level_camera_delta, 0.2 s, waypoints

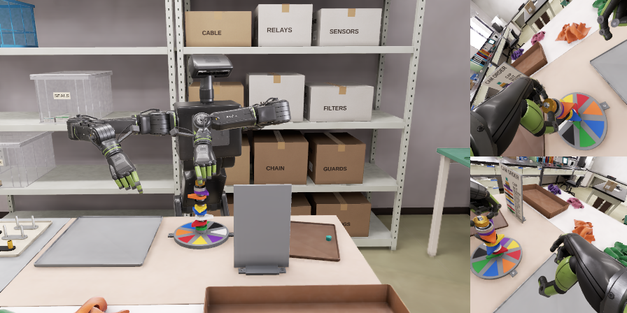R -325 441 1205, 35 93 15, 42 0 -91, 40, tips 15 9 115, 15 85 116, 6 44 74, -10 40 66, -21 39 60. L -124 443 1257, 0 100 -1, -12 1 99, 17, tips 17 -24 107, 17 -68 108, 6 -43 74, -10 -40 66, -21 -39 60. Base. Camera 642, 0 26 96, 100 0 0

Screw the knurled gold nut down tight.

R501500500500500500499t500500500i500499501m500500500r500500500l500500500 L500501500501542500484t500492497i502508496m500500497r500500497l500500498 B500500500
